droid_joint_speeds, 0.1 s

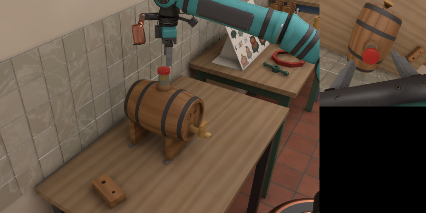R joints -14 9 71 0 100 -28, 710 162 378, 0 0 -100, -67 75 0, 79. Camera 56 1030 898, 52 -65 -56, -78 -62 -1

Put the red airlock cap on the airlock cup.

[0.00, -0.20, 0.14, 0.00, 0.06, 0.00, 0.21]
